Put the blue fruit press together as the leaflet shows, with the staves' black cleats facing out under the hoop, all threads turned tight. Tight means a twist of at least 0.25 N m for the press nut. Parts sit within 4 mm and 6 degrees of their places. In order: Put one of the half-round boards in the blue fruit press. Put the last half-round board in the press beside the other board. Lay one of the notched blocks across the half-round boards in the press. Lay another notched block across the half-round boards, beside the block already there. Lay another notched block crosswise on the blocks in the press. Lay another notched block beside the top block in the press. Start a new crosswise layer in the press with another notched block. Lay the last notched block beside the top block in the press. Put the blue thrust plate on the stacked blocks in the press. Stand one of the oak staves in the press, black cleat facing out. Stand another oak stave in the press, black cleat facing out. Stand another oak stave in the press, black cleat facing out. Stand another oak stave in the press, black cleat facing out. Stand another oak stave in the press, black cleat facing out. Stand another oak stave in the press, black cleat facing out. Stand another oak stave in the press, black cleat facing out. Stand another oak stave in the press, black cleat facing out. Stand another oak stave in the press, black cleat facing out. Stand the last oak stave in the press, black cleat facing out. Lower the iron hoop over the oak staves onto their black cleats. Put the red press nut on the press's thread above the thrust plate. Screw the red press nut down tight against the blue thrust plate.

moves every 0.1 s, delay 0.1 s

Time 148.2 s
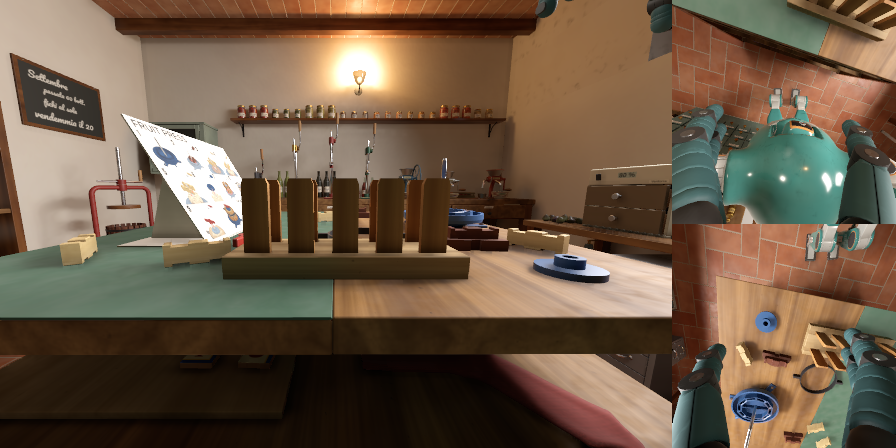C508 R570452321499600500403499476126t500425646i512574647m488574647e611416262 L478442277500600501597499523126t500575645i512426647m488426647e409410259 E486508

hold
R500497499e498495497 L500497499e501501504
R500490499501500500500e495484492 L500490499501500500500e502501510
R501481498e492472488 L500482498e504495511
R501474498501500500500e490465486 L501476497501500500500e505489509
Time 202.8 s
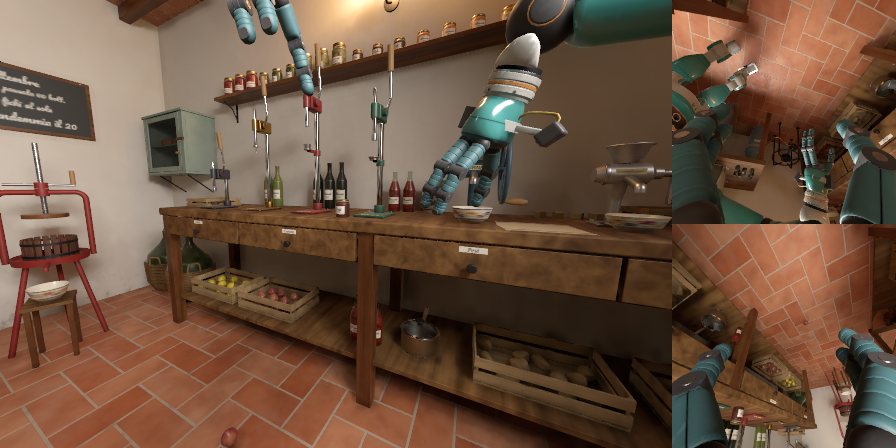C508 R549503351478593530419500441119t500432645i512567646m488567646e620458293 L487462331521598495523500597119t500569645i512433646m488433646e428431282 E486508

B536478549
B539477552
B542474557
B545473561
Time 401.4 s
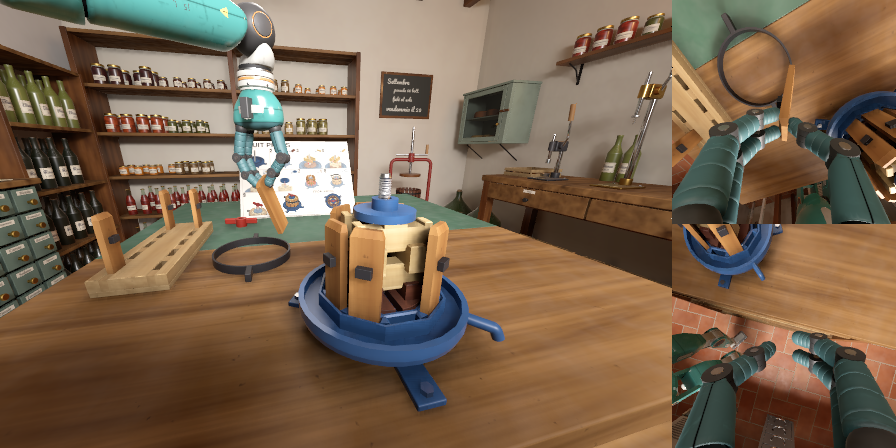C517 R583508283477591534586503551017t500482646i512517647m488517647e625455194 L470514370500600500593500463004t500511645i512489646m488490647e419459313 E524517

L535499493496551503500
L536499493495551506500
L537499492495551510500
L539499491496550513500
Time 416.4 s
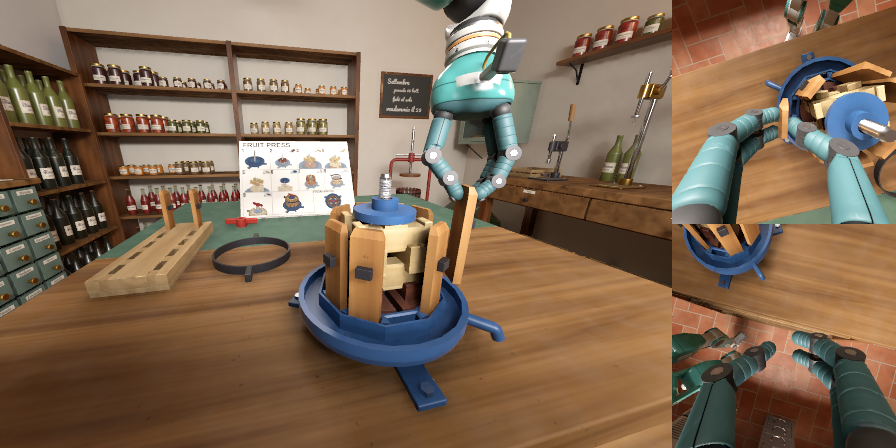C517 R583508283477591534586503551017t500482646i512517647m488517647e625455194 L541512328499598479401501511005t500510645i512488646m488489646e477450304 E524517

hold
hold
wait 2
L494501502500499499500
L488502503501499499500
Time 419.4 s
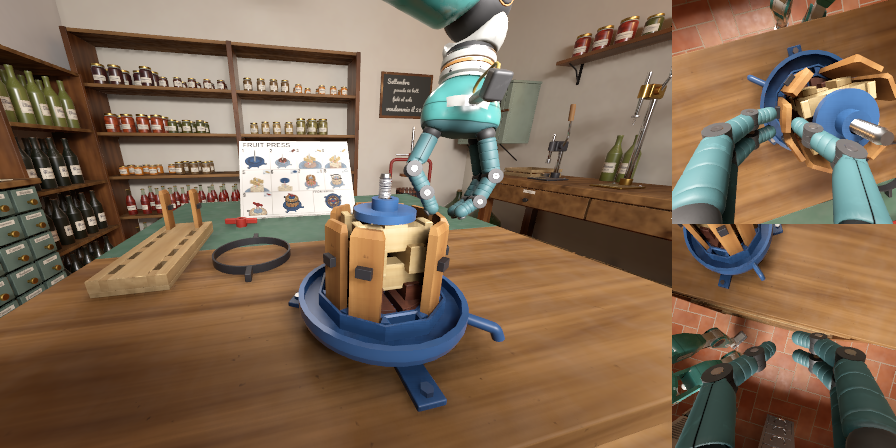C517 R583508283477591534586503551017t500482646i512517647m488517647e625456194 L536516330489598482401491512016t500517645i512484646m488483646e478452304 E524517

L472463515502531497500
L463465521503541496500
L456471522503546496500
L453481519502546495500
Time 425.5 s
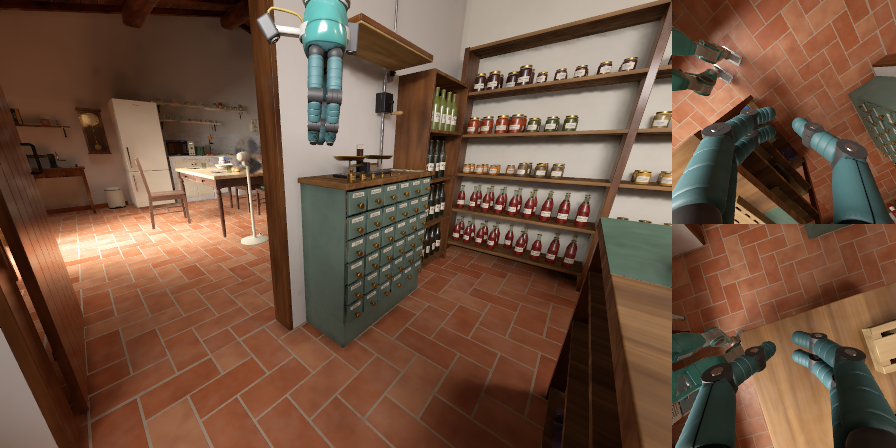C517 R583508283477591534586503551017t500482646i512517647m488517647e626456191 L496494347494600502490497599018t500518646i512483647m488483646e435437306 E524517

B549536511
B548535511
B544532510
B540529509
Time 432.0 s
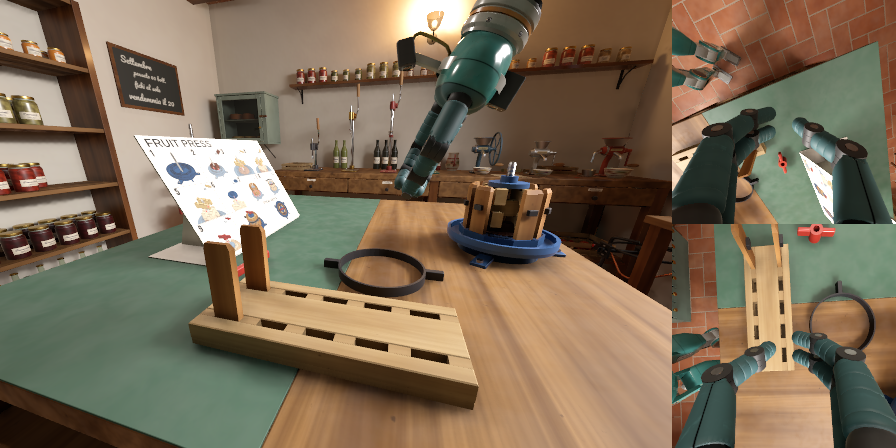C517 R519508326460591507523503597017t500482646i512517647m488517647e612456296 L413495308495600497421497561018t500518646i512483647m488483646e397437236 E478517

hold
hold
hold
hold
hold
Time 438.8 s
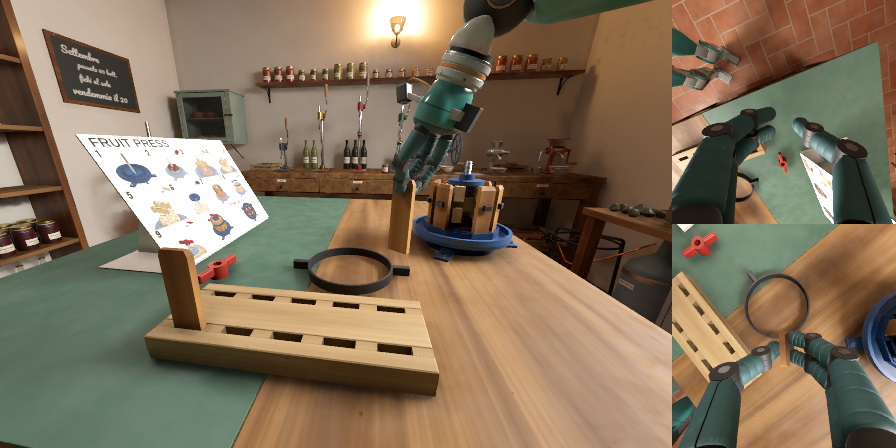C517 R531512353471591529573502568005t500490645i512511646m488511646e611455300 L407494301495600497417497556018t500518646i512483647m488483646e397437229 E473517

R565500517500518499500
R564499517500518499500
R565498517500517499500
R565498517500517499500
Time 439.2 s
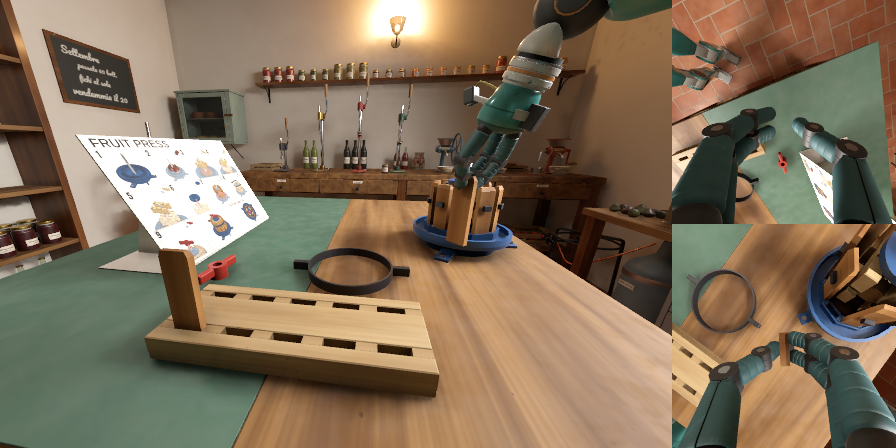C517 R560512361480591536589501546005t500490645i512511646m488511646e622452288 L407495301495600497417497556018t500518646i512483647m488483646e397437229 E473517

R565498519501518498500
R562499522501518498500
R560499528500519499500
R553499536500519499500
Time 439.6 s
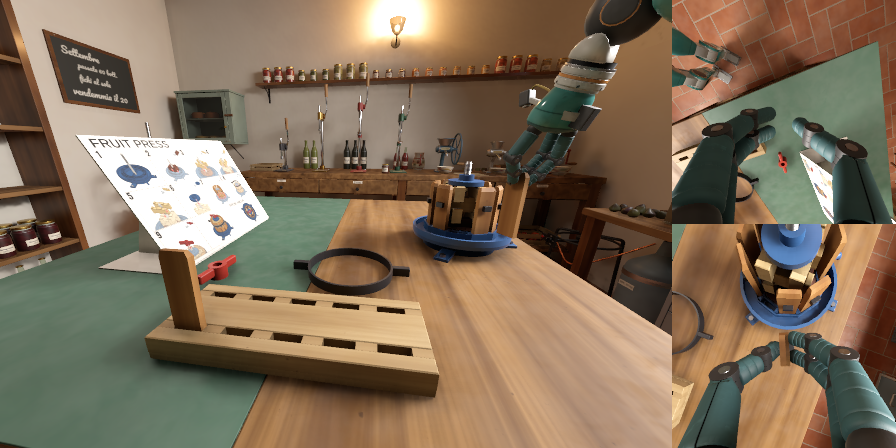C517 R588511370492591540598500521005t500490645i512511646m488511646e627450281 L407495301495600497417497556018t500518646i512483647m488483646e397437229 E473517

R544500545500519498500
R528501549500517498500e474513536
R512501548501515499500
R500499539501511499500
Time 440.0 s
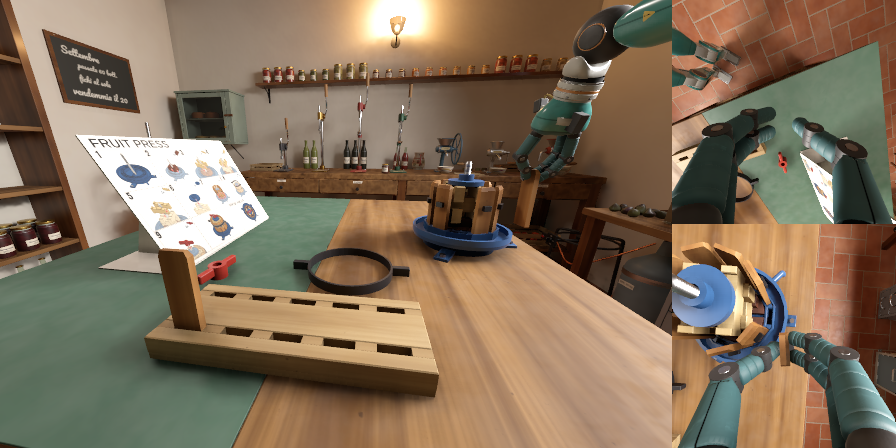C517 R605511390503592540600499494005t500490645i512511646m488511646e620455291 L407495301495600497417497556018t500518646i512483647m488483646e397437229 E473517

R496500526501507499500
R495500515501503499500
R497500507
R498500503
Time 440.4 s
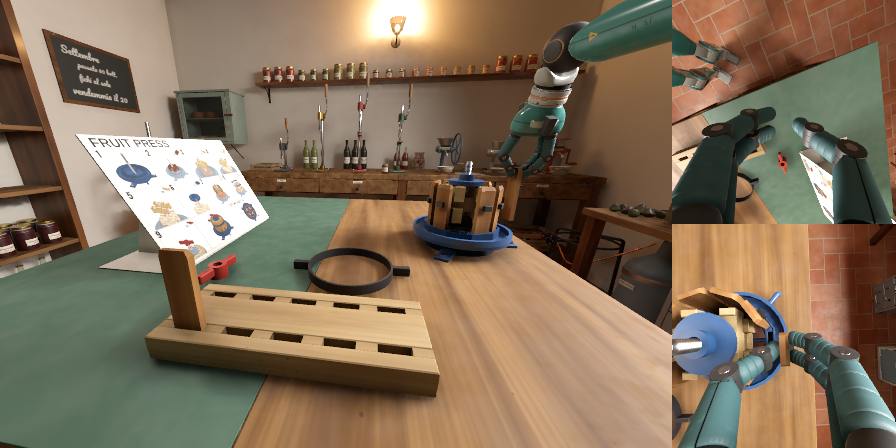C517 R604512400507592540599499485005t500490645i512511646m488511646e610459302 L407495301495600497417497556018t500518646i512483647m488483646e397437229 E473517

hold
hold
hold
hold
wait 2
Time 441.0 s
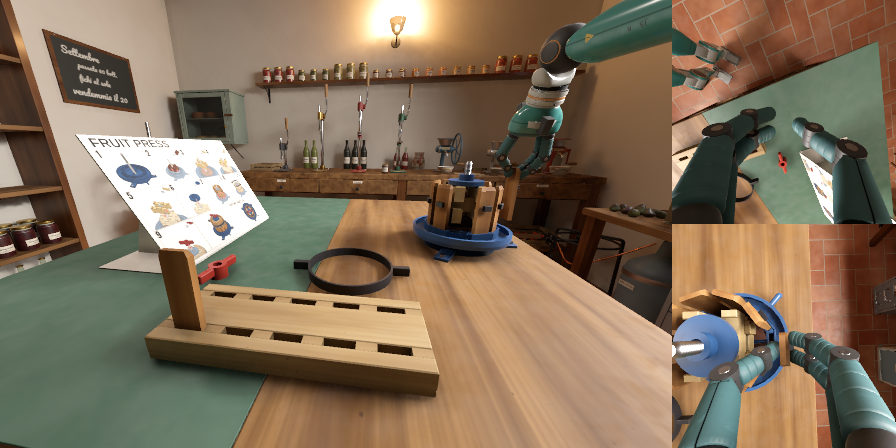C517 R604512400507591540599498485005t500490645i512511646m488511646e609459303 L407495301495600497417497556018t500518646i512483647m488483646e397437229 E473517

hold
R500500499
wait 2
R501500500
hold
R499500500500501500500
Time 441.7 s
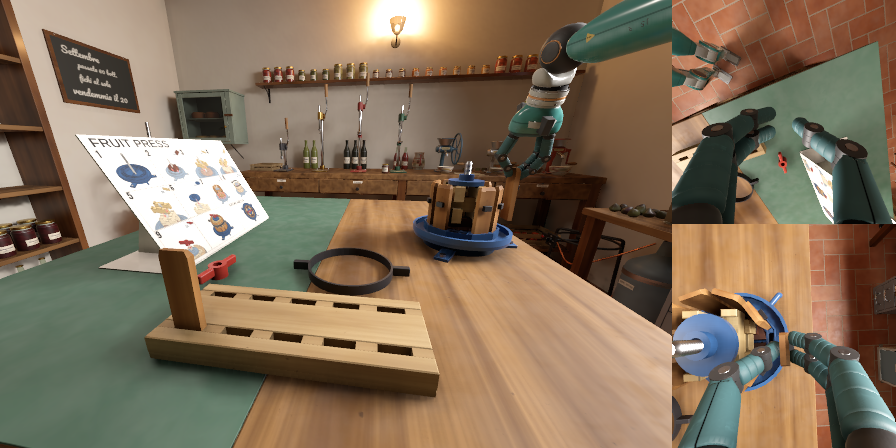C517 R604512400507591540599498485005t500490645i512511646m488511646e609459302 L407495301495600497417497556018t500518646i512483647m488483646e397437229 E473517

R493501502
R487502505
R485503507500501500500
R486503506
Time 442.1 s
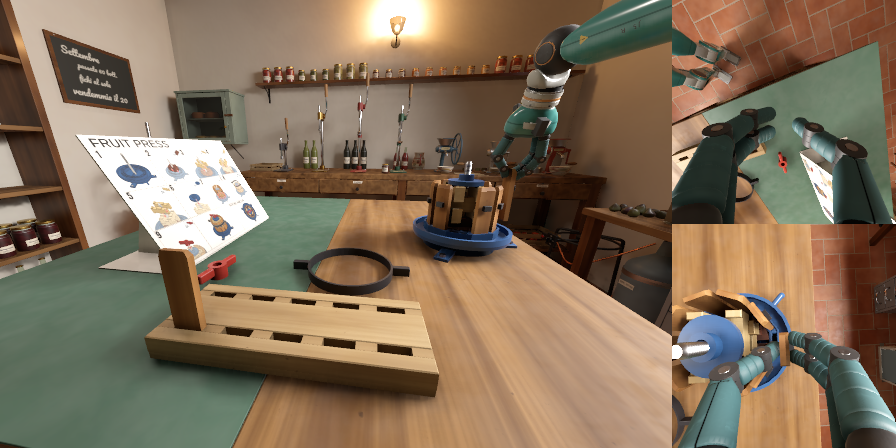C517 R600512401508591540599498484005t500490645i512511646m488511646e606460305 L407495301495600497417497556018t500518646i512483647m488483646e397437229 E473517

R491507503t500514494i500488495
R497512501
R500515500
R500514499
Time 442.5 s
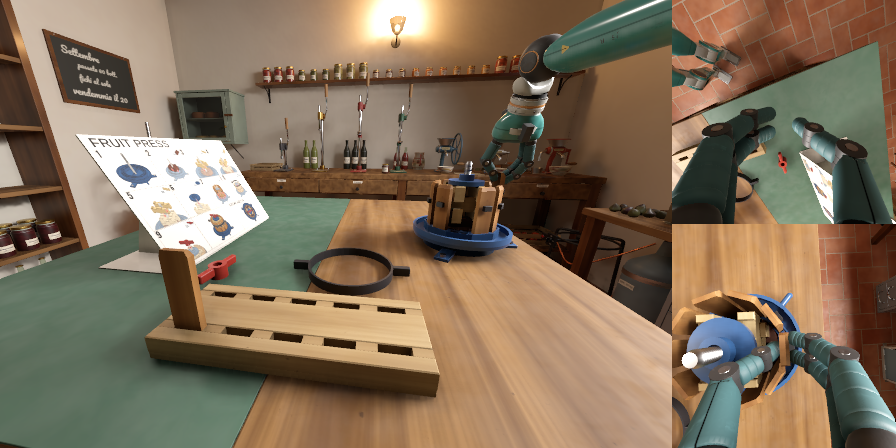C517 R597516403508591540599498484005t500490645i512511646m488511646e605462306 L407495301495600497417497556018t500518646i512483647m488483646e397437229 E473517

R500512500
R500510500
R500506500
R499504500
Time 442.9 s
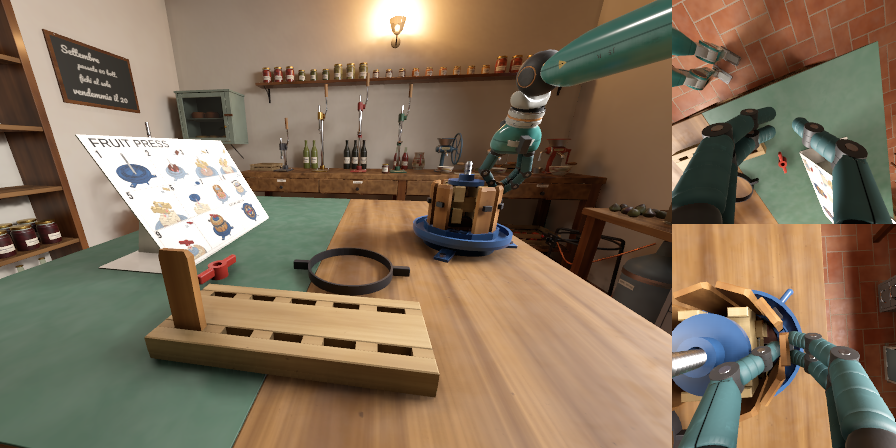C517 R598521403508591540599498483005t500490645i512511646m488511646e606463306 L407495301495600497417497556018t500518646i512483647m488483646e397437229 E473517

hold
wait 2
Rt500507497i500493497m500494497
R499501501t500499500i500499500m500499500
R500501501t500498500i500501500m500501500
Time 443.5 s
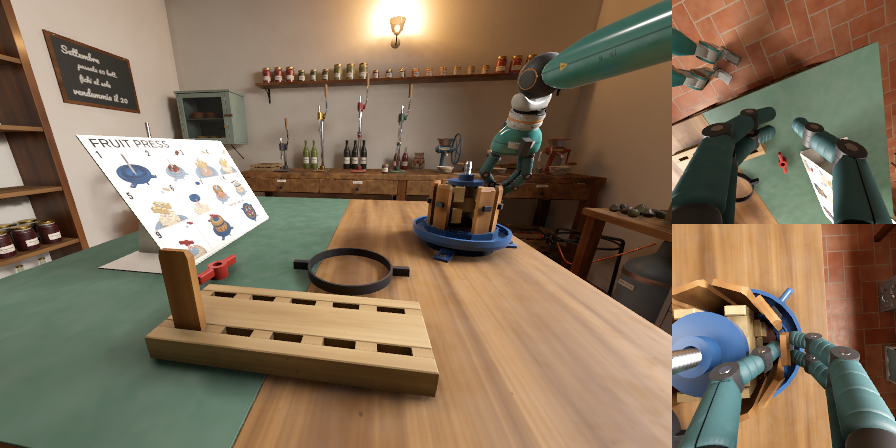C517 R598521402508591540599499484005t500490645i512512647m488512646e606463306 L407495301495600497417497556018t500518646i512483647m488483646e397437229 E473517

R500500500t500497500i500502500m500502500
R500499500t500496500i500504500m500504500
R500497501t500494500i500504499m500505499
R500489501t500493501m500503500
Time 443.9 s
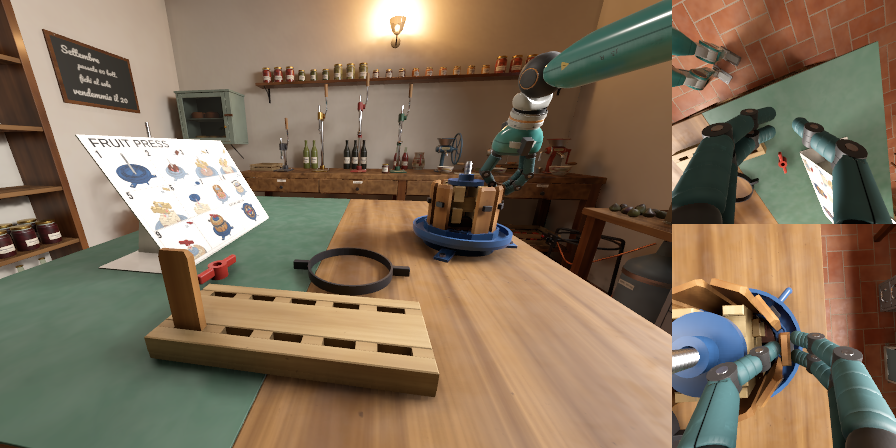C517 R598521402508591540599499484011t500487645i512515647m488515647e606463305 L407495301495600497417497556018t500518646i512483647m488483646e397437229 E473517

R497482498499499500500t500493501i500501500m500501500
R486477488498495500500t500496500
R472476477496490501500t500499500
R460480468494486501500t500501500
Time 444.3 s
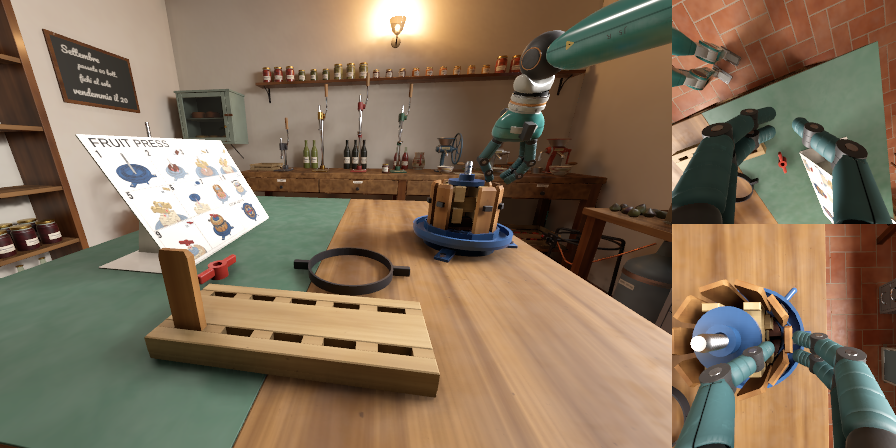C517 R594513399505592539599499489020t500480646i512517647m488517646e607460304 L407495301495600497417497556018t500518646i512483647m488483646e397437229 E473517

R451488463492483501500
R446494464492481500500
R444497466492481500500t500501500
R442500467492482500500e489496508
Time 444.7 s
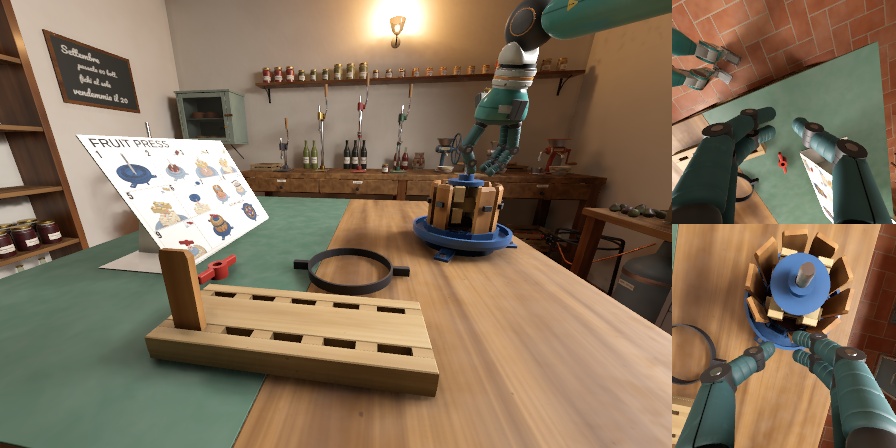C517 R572508383497596529599499515019t500481646i512517647m488517646e611456301 L407495301495600497417497556018t500518646i512483647m488483646e397437229 E473517

R441502469492482499500e484497511
R440504470492482499500e479500514
R440504470493483498500
R441503469493483498500
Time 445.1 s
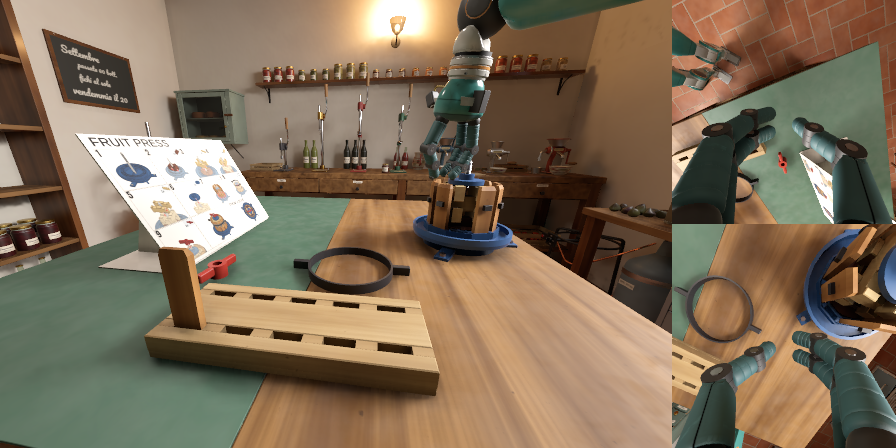C517 R546509369492598517591500542018t500482646i512517647m488517646e604455305 L407494301495600497417497556018t500518646i512483647m488483646e397437229 E473517

R441505468493482497500
R441504469494482497500
R441504469494482496500
R440504468494482496500e452500514
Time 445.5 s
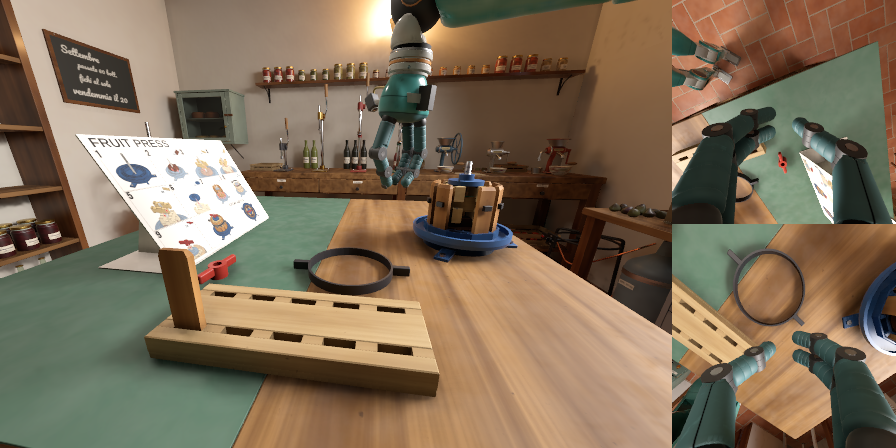C517 R521511355495600505577501564018t500482646i512517647m488517646e590456312 L407495301495600497417497556018t500518646i512483647m488483646e397437229 E473517

R441504468494483496500
R441504469495483495500
R441505469495482495500
R441505469496482495500
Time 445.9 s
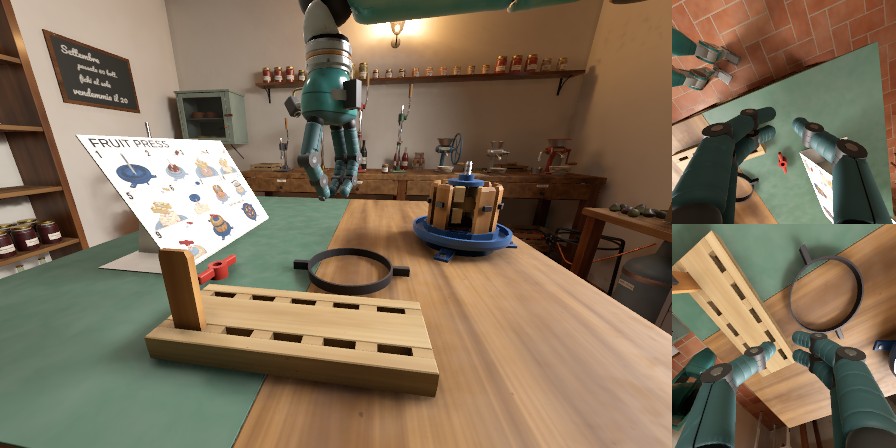C517 R495513341502600497557502582018t500482646i512517647m488517646e567457317 L407495301495600497417497556018t500518646i512483647m488483646e397437229 E473517

R440504468496482494500
R441505468497483494500
R443505470497484494500
R452505474498486495500
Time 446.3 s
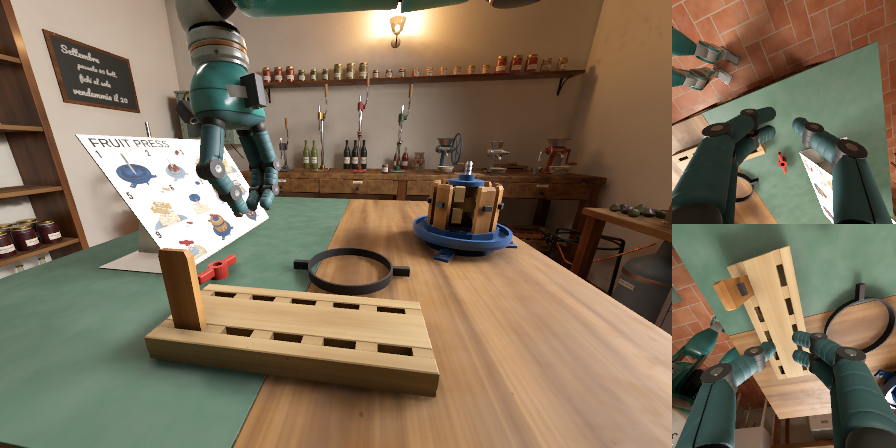C517 R470514327513599493533503594018t500482646i512517647m488517646e539459314 L407495301495600497417497556018t500518646i512483647m488483646e397437229 E473517

R461505478499488496500
R472504485500491498500
R482503491500494499500
R491501496
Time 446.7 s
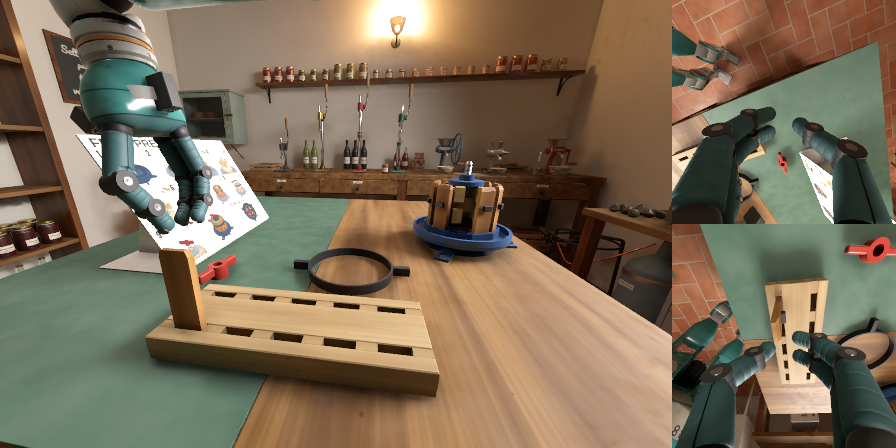C517 R454516318519598494517503599018t500482646i512517647m488517646e515461303 L407495301495600497417497556018t500518646i512483647m488483646e397437229 E473517

hold
R500500500500500500500
hold
hold
hold
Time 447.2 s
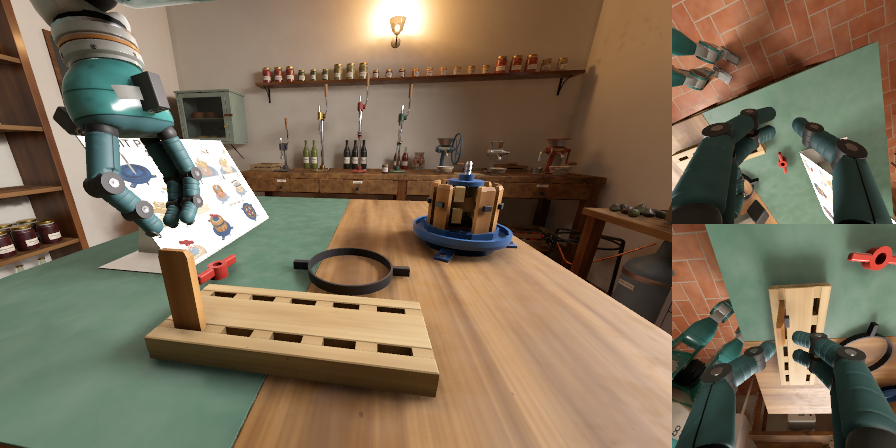C517 R453516318520598494516503599018t500482646i512517647m488517646e514461302 L407495301495600497417497556018t500518646i512483647m488483646e397437229 E473517

hold
hold
hold
R500500501
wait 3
R501504497499501500500
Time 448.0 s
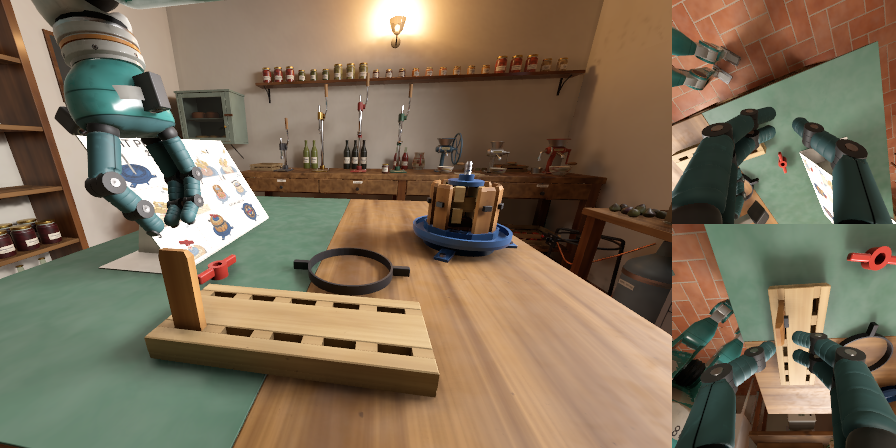C517 R453516318520598494516503599018t500482646i512517647m488517646e514461302 L407495301495600497417497556018t500518646i512483647m488483646e397437229 E473517

R502509495498501500500
R502517497
R501522499
R500520500
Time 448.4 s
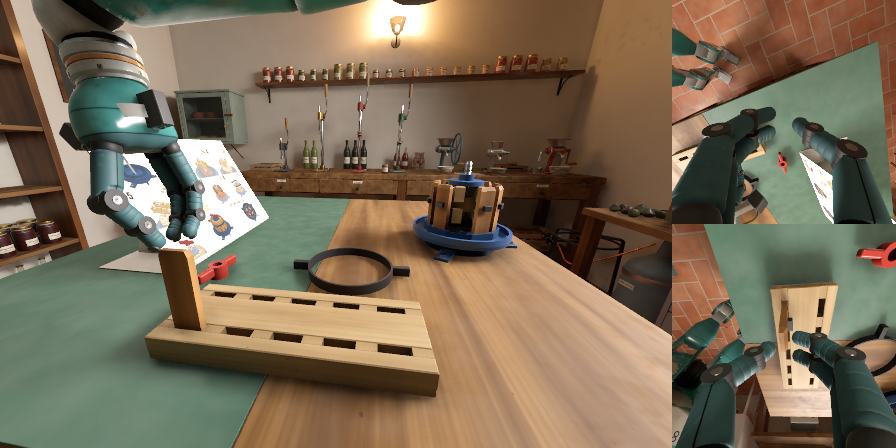C517 R453522317520598492517505598018t500482646i512517647m488517646e514464303 L407495301495600497417497556018t500518646i512483647m488483646e397437229 E473517

R500513500
R500506500
hold
hold
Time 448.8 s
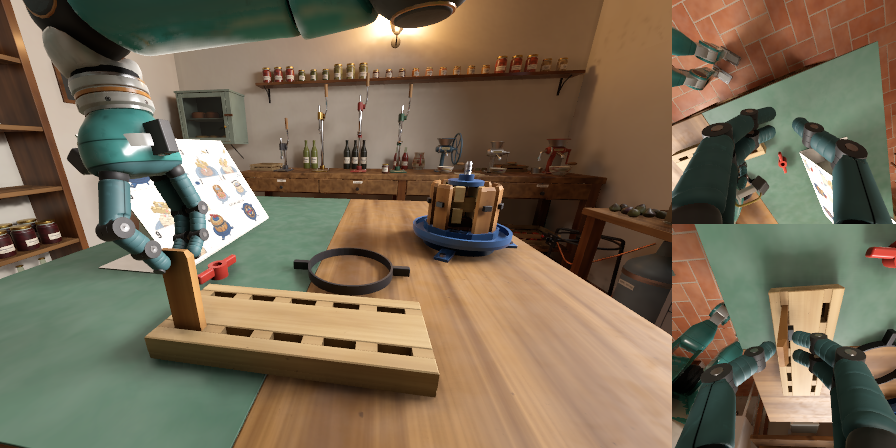C517 R453527317520598492517505598018t500482646i512517647m488517646e515467304 L407495301495600497417497556018t500518646i512483647m488483646e397437229 E473517

R500500500t500505500i500495500m500496500
R500501500m500495500
Rt500505500i500494500
Rt500505500i500494500m500495500
Rt500505500i500494500m500495500
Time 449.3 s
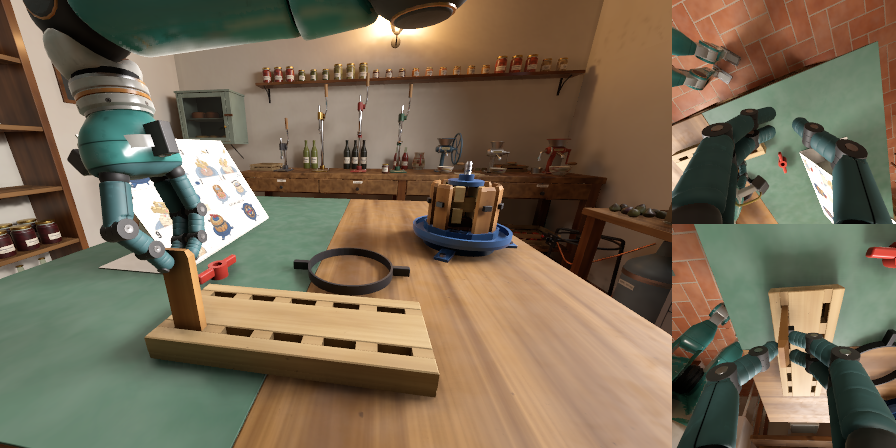C517 R454527317520598492517505598008t500487646i512512647m488512647e515467304 L407495301495600497417497556018t500518646i512483647m488483646e397437229 E473517

R500499500t500502499i500499499m500499500
R500492500t500507496i500495497m500496498
R500484500t500512494i500491495m500492496
R501478501500501500500t500516493i500488495m500489495
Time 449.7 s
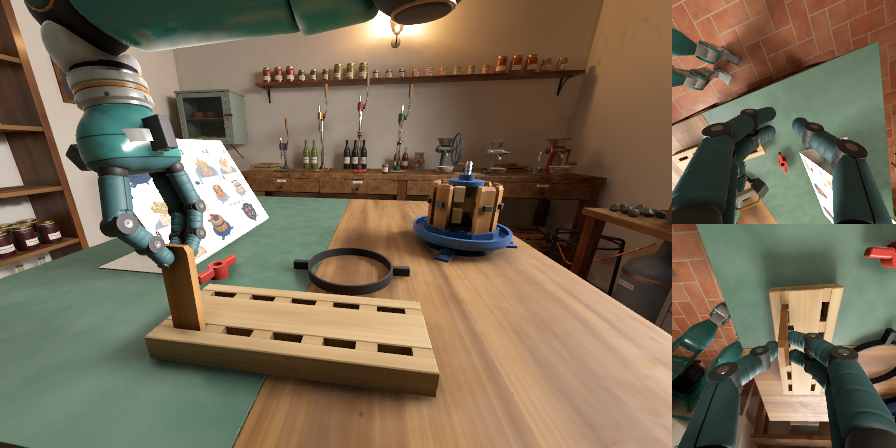C517 R454524317520598492517505598006t500488646i512511647m488512647e515466304 L407495301495600497417497556018t500518646i512483647m488483646e397437229 E473517

R504478503500504500500t500515493i500488495
R518481511500515500500
R534485520500528500500m500489495
R549491529500540499500
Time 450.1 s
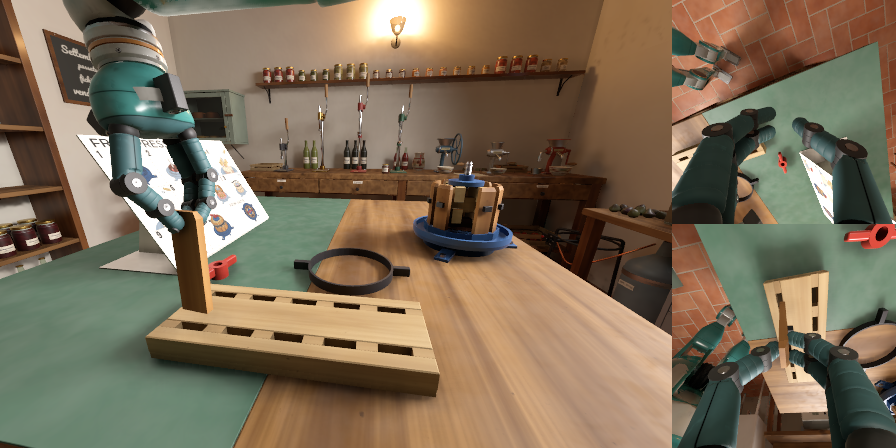C517 R459516320518598489533504594005t500489645i512511646m488511646e518462306 L407495301495600497417497556018t500518646i512483647m488483646e397437229 E473517

R556495533501547499500e561494525
R559497534501550499500e566494521
R559497533501549499500e564495514
R560496534500550499500e563496507
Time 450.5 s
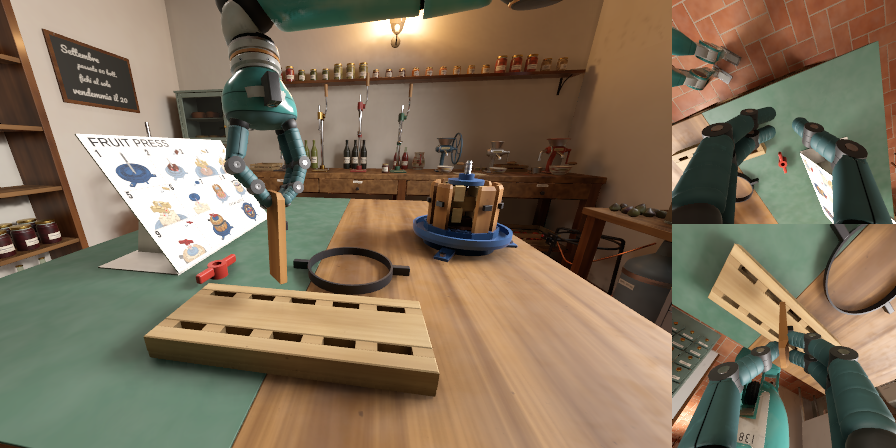C517 R483513334508598481586503551005t500489645i512511646m488511646e544459316 L407494301495600497417497556018t500518646i512483647m488483646e397436229 E473517

R559496534500550499500
R559498534500550499500
R559500532500549498500
R559498533500549498500
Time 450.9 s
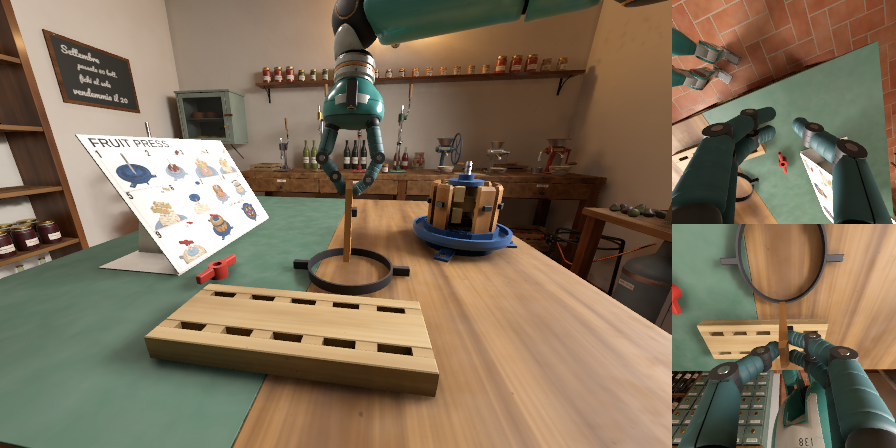C517 R511512350492598480595502470005t500489645i512511646m488511646e575457317 L407495301495600497417497556018t500518646i512483647m488483646e397437229 E473517

R559497533500549499500
R559498532500549499500
R559498533500550499500
R557498532500549499500e527494487
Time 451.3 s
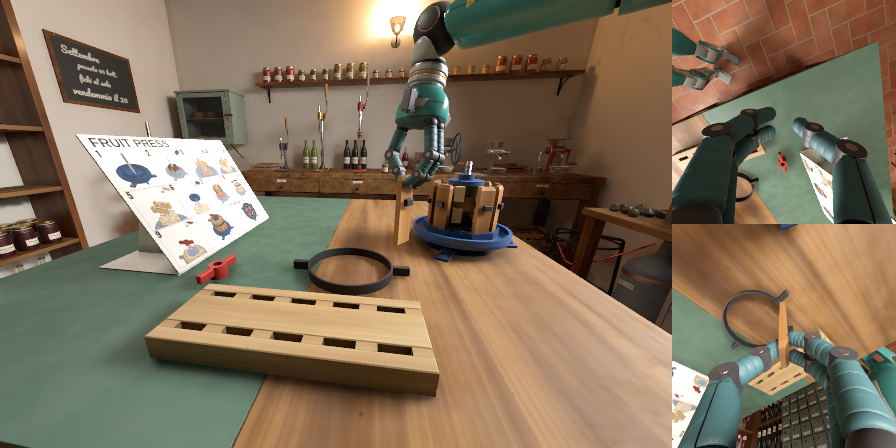C517 R534511363482598488557500418005t500489645i512511646m488511646e589457313 L407495301495600497417497556018t500518646i512483647m488483646e397437229 E473517

R556498531500547499500
R552498529500544499500
R546500525500539499500
R537500521500532499500
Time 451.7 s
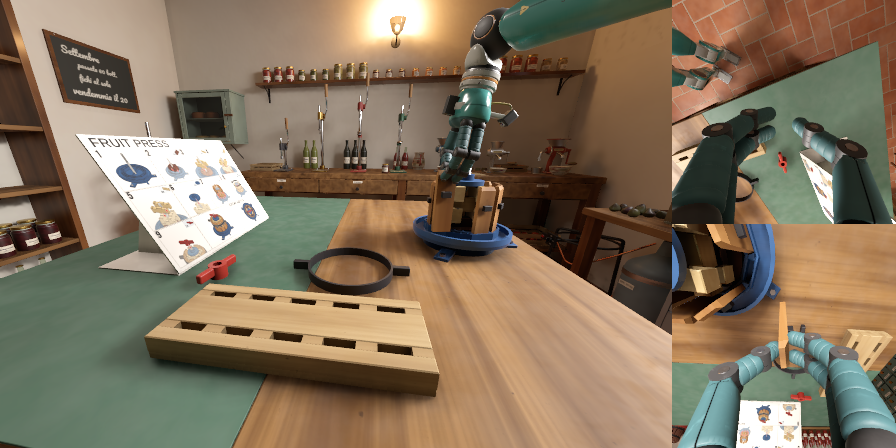C517 R557511377479598501491499400005t500489645i512511646m488511646e599455308 L407495301495600497417497556018t500518646i512483647m488483646e397437229 E473517

R529500517500525500500
R520500512500518500500
R513500507500511499500
R506500504500506499500
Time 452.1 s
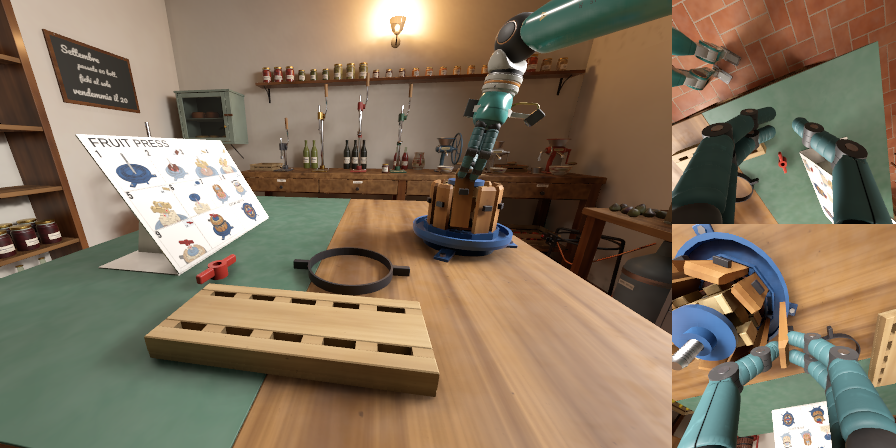C517 R569511383480598507458498409005t500489645i512511646m488511646e601456307 L407495301495600497417497556018t500518646i512483647m488483646e397437229 E473517

R502500501
R500500500
hold
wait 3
R502501505501501501500
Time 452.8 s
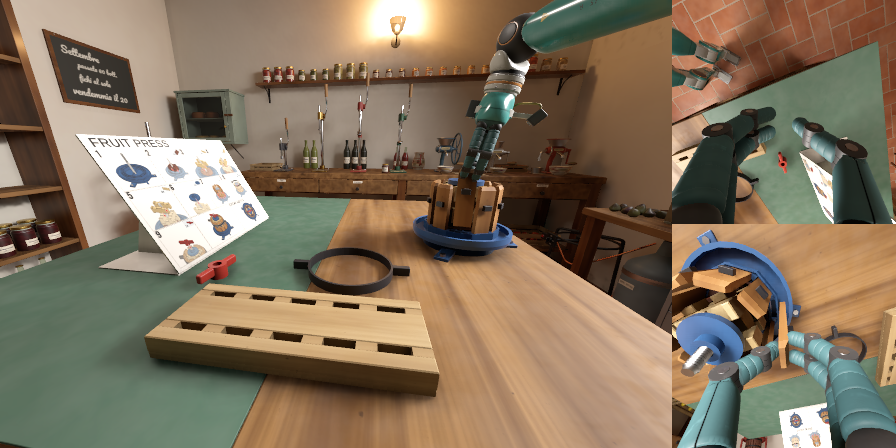C517 R570511384481598508455498411005t500489645i512511646m488511646e600456307 L407495301495600497417497556018t500518646i512483647m488483646e397437229 E473517

R504503509
R505504511501502501500
R504504510502502501500
R502508506
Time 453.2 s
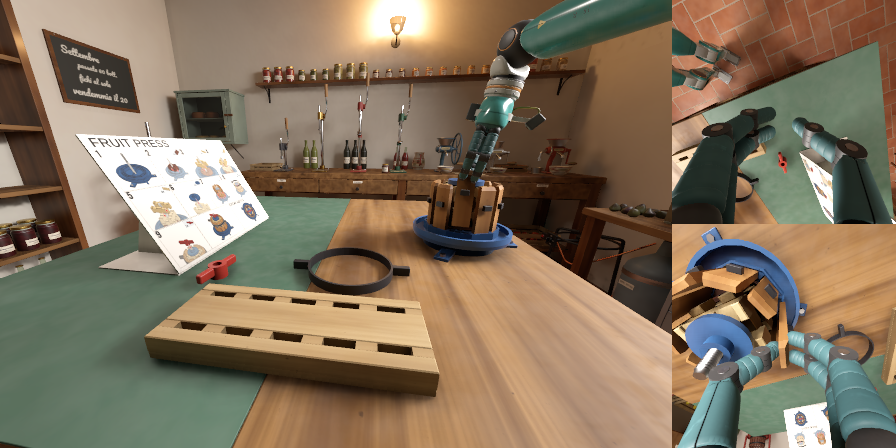C517 R572512388480597510453499412005t500489645i512511646m488511646e598457309 L407495301495600497417497556018t500518646i512483647m488483646e397437229 E473517

R501512502
R501514500501500500500
R500514499503500499500
R500512498507500496500
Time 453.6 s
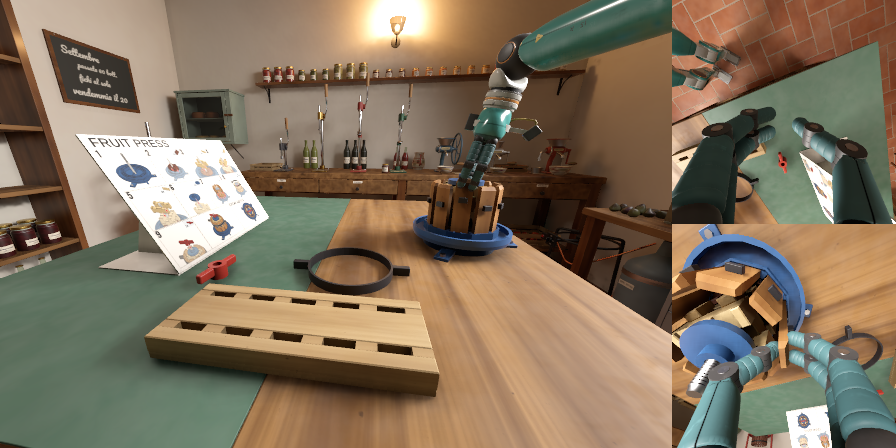C517 R572518389480597513452502412005t500489645i512511646m488511646e600460309 L407495301495600497417497556018t500518646i512483647m488483646e397437229 E473517

R499510498509500495500
R499505498507500497500
hold
R500501500
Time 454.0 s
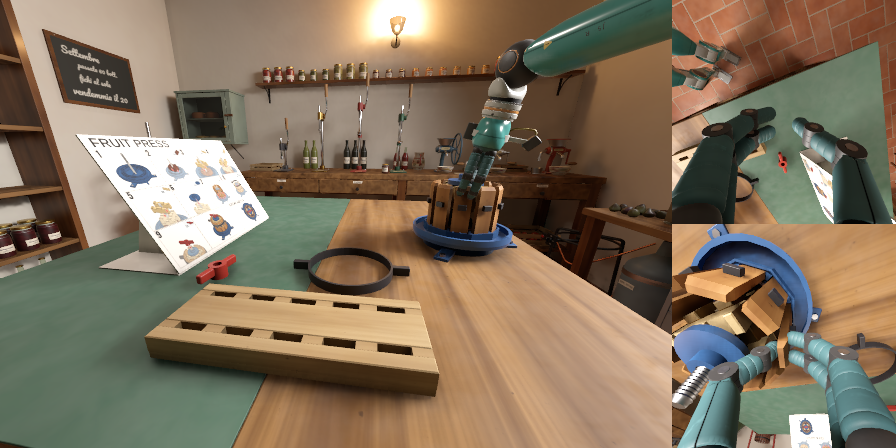C517 R572521388485597521452512413005t500489645i512511646m488511646e605458306 L407494301495600497417497556018t500518646i512483647m488483646e397437229 E473517

R500501501
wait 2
Rt500511496i500491497m500492497
R500500500t500504499i500497499m500497499
R499500499t500499500i500501500m500501500
R499500498t500498499i500502500m500502500
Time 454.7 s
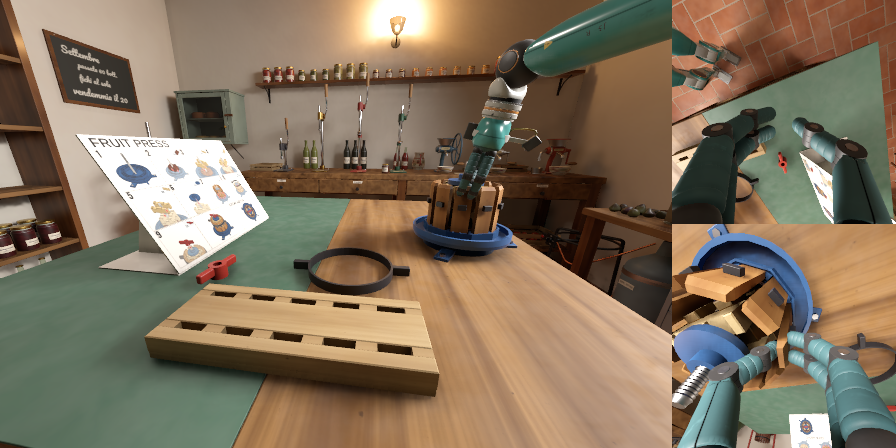C517 R572521388485597521452512413006t500488646i512511646m488511646e605458306 L407495301495600497417497556018t500518646i512483647m488483646e397437229 E473517

R499499499t500497499i500503500m500503500
R499496499t500497500i500504500m500504500
R499489500t500497500
R497484499500499500500i500503500
